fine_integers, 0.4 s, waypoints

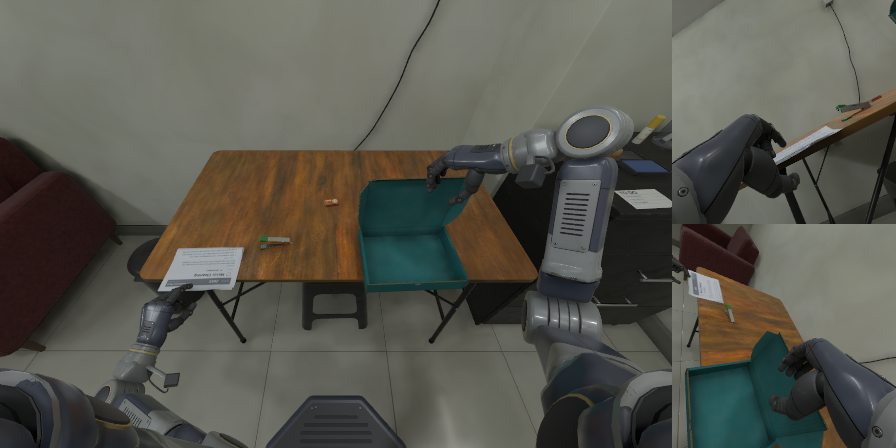R 514 -231 290, 12 13 -98, 66 73 18, 36, tips 15 21 124, 21 72 126, 4 72 125, -12 73 121, -27 74 109. L 408 400 7, 83 -19 -52, -53 -1 -85, 28, tips 15 -17 124, 15 -76 125, 6 -43 74, -10 -40 66, -21 -39 59. Base. Head 0 48. Camera 111 0 638, 67 0 -74, 0 -100 0
51399,-23085,28953,11018,28582,2555,3633,1504,2080,12435,2144,7204,12560,392,7222,12527,-1228,7268,12143,-2715,7433,10913,40813,39959,708,-15733,17329,-10763,2759,1493,-1715,12448,1504,-7626,12536,641,-4322,7438,-1004,-4007,6638,-2112,-3859,5935,0,0,0,5,8383

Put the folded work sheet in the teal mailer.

51412,-23091,28944,11019,28584,2551,3611,1498,2129,12433,2137,7131,12514,394,7238,12533,-1225,7273,12140,-2722,7447,10914,43947,39844,710,-15738,17331,-10762,2737,1481,-1741,12447,1504,-7631,12536,639,-4313,7438,-1018,-4027,6587,-2079,-3859,5928,2,-1,2,-21,8390
